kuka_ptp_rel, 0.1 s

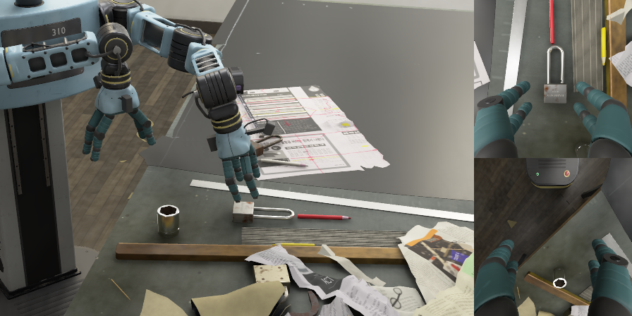R joints 100 12 -85 80 99 -99 -21, 474 4 141, 0 0 -100, 0 100 0, 112, tips 19 -66 131, 19 66 131, -19 66 131, -19 -66 131. L joints 88 10 -75 39 -120 94 -13, 669 193 78, 19 23 -96, 77 -63 0, 67, tips 19 42 131, 19 -42 131, -19 -42 131, -19 42 131. Torso joints 573. Camera 1807 -663 889, -71 52 -47, 58 81 2

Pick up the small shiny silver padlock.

L: PTP_REL {A1 -0.11, A2 -0.16, A3 0.08, A4 -0.43, A5 0.12, A6 -0.19, A7 -0.19}
L: GRIP(67.3)
